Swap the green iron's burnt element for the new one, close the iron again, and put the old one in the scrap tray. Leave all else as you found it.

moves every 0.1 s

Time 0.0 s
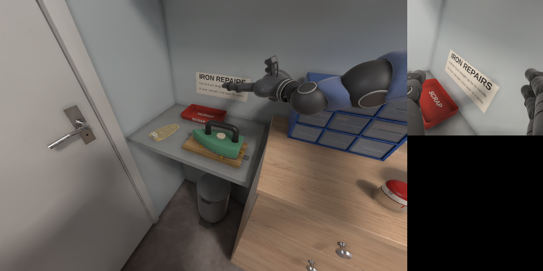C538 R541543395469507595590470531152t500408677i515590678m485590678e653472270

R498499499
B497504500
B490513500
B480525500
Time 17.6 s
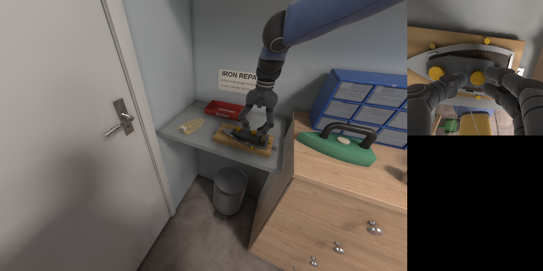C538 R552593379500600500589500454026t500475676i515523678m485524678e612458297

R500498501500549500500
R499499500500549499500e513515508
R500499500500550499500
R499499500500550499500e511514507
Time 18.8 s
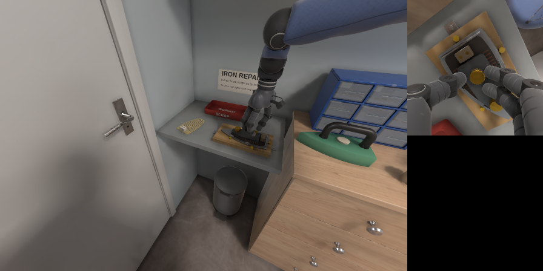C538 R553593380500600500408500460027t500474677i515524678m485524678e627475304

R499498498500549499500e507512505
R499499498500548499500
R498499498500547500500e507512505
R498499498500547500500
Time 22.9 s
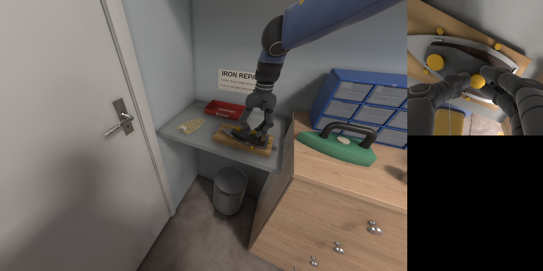C538 R552595379500600500600500505012t500483676i515517677m485518677e608456297

R499498498500451500500e485488495
R499498498500451500500t500517493i500486495m500485495
R499498499500463500500t500508497i500493498m500493498
R499497500500481501500t500499500i500501500m500501500e502501501
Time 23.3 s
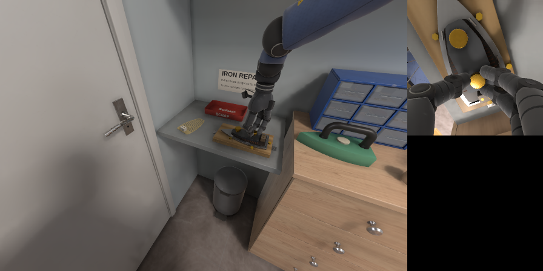C538 R552595378500600500575500566013t500482676i515517677m485518678e602451295

R499495500500508501500t500498500i500502500m500502500
R498491501500533500500t500497500i500503500m500503500
R498491501500546499500t500497500i500504500m500503500
R498495500500550499500m500503500
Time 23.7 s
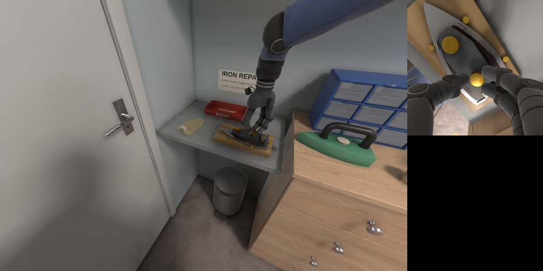C538 R552593379500600500590500543018t500479676i515519678m485521678e607454295

R499499500500550500500t500497500i500503500m500501500
R499499501500550500500t500497500i500502500m500501500e515515508
R499499501500550500500i500502500
R498499501500549499500
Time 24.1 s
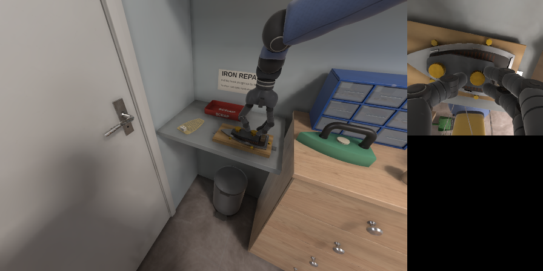C538 R552593379499600500592500460025t500475676i515523678m485523678e614460298

R499499501500549499500m500501500e512514508
R500499501500549500500
R500499500500550500500e512514506
R500499499500550499500
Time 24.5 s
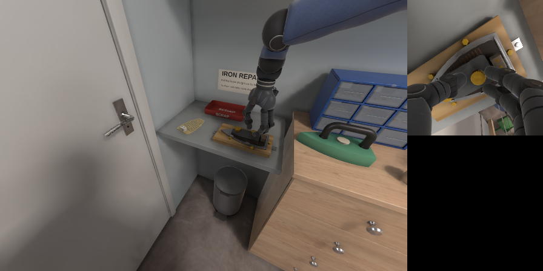C538 R552593380499600500549500413026t500475676i515524678m485524678e620466301

R500499499500549499500
R500499499500549500500e511514507
R500499500500550500500
R500499499500550499500
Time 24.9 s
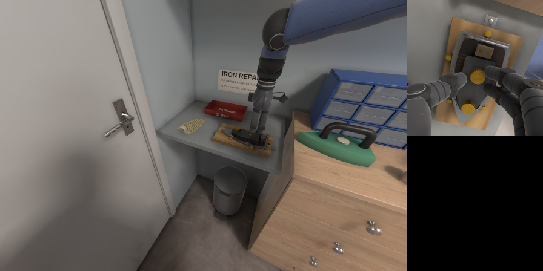C538 R553593380500600500467500406026t500475676i515524678m485524678e625471303

R500499499500549499500e509514505
R500499498500549500500
R500499498500548500500e508512505
R499498498500548500500
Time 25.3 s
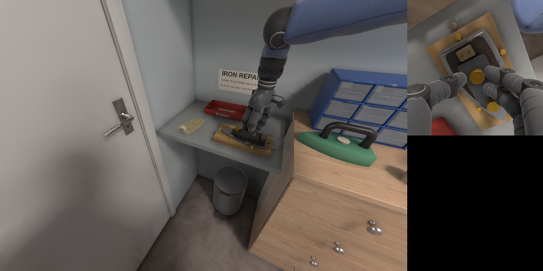C538 R553593380500600500412500452026t500475676i515524678m485524678e629476305

R499499498500548499500
R499499498500547499500e506512505
R499499498500547500500
R498499498500547500500e506511504
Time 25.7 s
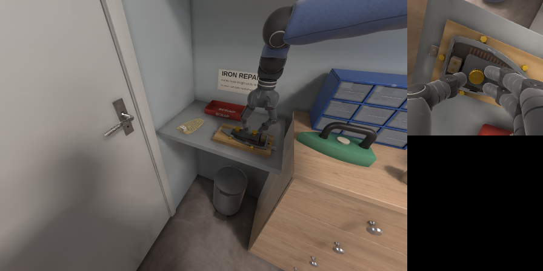C538 R553593379500600500403500522026t500475676i515524678m485524678e632481306

R498500498500547500500
R497501498500547500500e505512506
R498503498500548500500t500503500i500497500m500497500
R498503499500547500500t500505500i500496500m500495500
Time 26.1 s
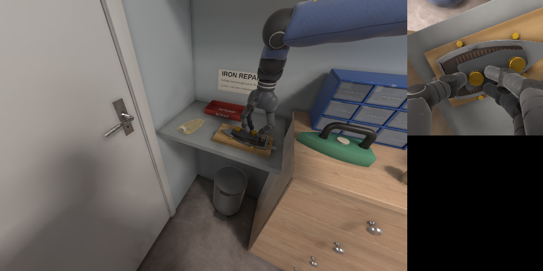C538 R553594378500600500441500581026t500475676i515523678m485524678e634486309

R498504499500547500500i500496500e504513506
R498503499500535500500t500505500i500496500m500495500
R498500499500516499500t500499500i500496500m500495500
Rt500499500i500496500m500495500
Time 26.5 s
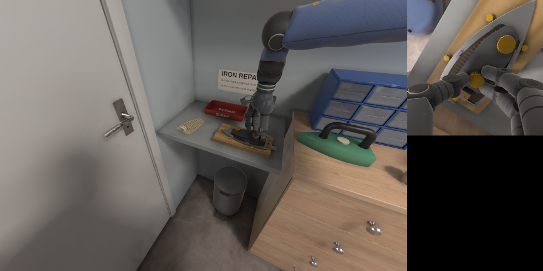C538 R552595378500600500486500599017t500479677i515519678m485519678e635489310

Rt500502500i500500499m500499500
Rt500511497i500495498m500495498
R499500499500487500500t500515494i500492497m500492496
R500500499500468500500t500511496i500495498m500494497
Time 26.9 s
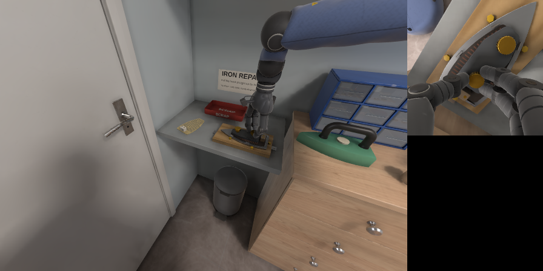C538 R552595378500600500480500598014t500480677i515516677m485517678e635489310

R500499500500456500500t500513495i500493498m500491497e498493496
R500499501500453500500t500515494i500492497m500489496
R500499501500453500500t500517493i500490496m500488495e496491496
R500499502500453500500t500519492i500489496m500487495
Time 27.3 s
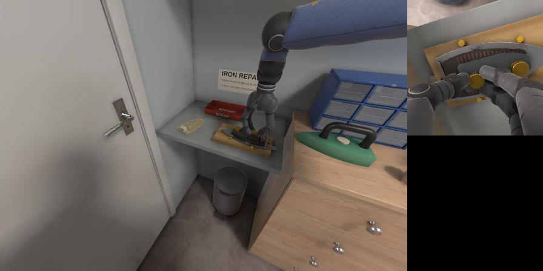C538 R553595378500600500423500564013t500481676i515516677m485517678e633485309

R499499502500452500500t500520491i500487495m500485494e495491497
R499499502500452500500
R499499502500451500500e494490497
R498499503500451500500
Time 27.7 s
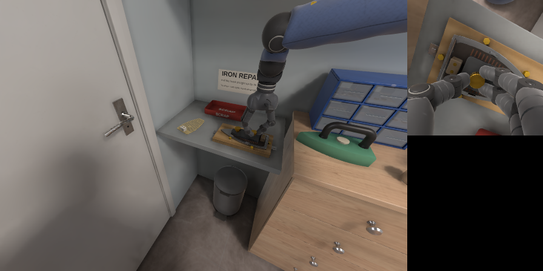C538 R553595379500600500400500497012t500482676i515516677m485517677e631481307

R498499503500451500500e493490497
R498499502500450500500
R497499502501450500500e492489497
R497499502501451500500
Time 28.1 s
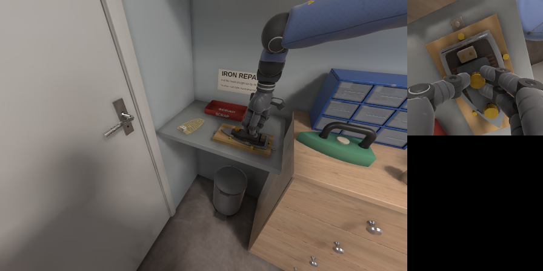C538 R553595380500600500422500437012t500482676i515516677m485517677e627476305

R496499502500451500500e491489497
R496498502500451500500e489488496
R496498501500450500500e490488496
R496499501500450501500e491489496
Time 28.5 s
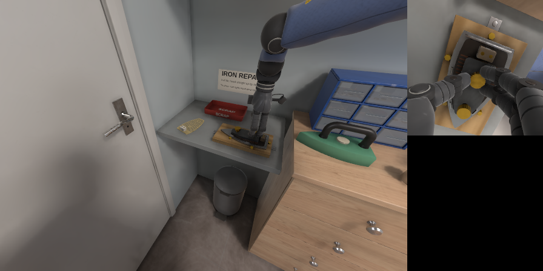C538 R553595380500600500485500401012t500482676i515517677m485517678e623470304

R496499500501450501500e491489496
R496498500501451500500e490489496
R496498499501451500500e489489496
R496499499500450501500e489489495
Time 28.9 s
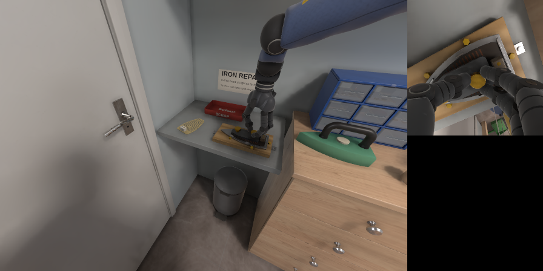C538 R552595380500600500563500422012t500482676i515517677m485518678e618465301

R497498499500450501500e489488495
R497498499501451500500
R497499498501451500500
R498498498500450501500e488489495
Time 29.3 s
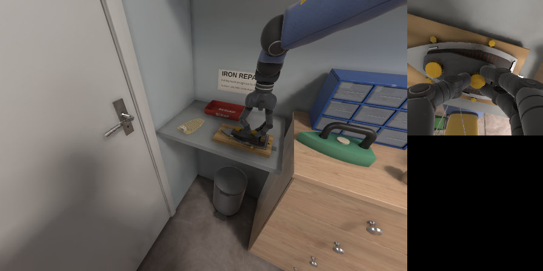C538 R552595379500600500599500486012t500482676i515517677m485518678e612459299

R498498499500450501500
R498498498500451500500
R499498499500452500500t500516493i500487495m500485494e486489495
R499498499500463501500t500507497i500494498m500493498
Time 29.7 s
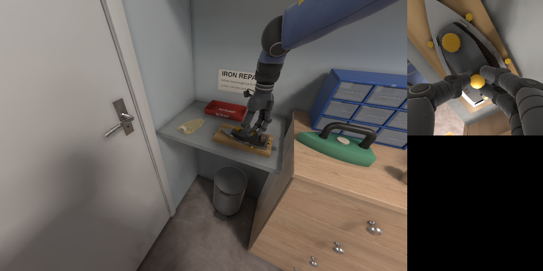C538 R552595379500600500583500556012t500482676i515516677m485518678e606453296

R499498499500481501500t500499500i500501500m500501500e503502500
R499495500500507500500t500498500i500502500m500502500
R498491501500533500500t500498500i500503500m500503500
R497491501500547500500t500497500i500504500m500504500
